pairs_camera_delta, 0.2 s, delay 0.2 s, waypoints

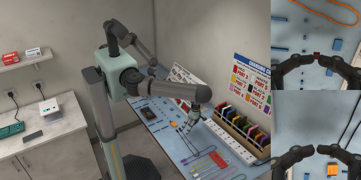R 416 248 1532, 10 80 59, -76 44 -47, 2, tips 0 -11 129, 23 103 129, 0 9 130, -23 103 129. L 160 32 1889, 11 79 60, 88 -37 32, 5, tips 0 13 129, 23 -91 138, 0 -10 130, -23 -91 138. Base. Camera 2066, -10 -80 -59

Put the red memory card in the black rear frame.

R: position x=+0 y=+0 z=+0 rotation rx=-0.6 ry=-0.2 rz=+0.0 grip=+1 thumb thumb_x=+0 thumb_y=+0 thumb_z=+0 index index_x=+0 index_y=+0 index_z=+0 middle middle_x=+0 middle_y=+0 middle_z=+0 ring ring_x=+0 ring_y=+0 ring_z=+0 | L: position x=-29 y=+75 z=-81 rotation rx=-0.3 ry=-1.0 rz=-0.6 grip=-4 thumb thumb_x=+0 thumb_y=+0 thumb_z=+0 index index_x=+0 index_y=+0 index_z=+0 middle middle_x=+0 middle_y=+2 middle_z=-1 ring ring_x=+0 ring_y=+0 ring_z=+0 | base forward=+0 left=+0 turn_left=+0.0
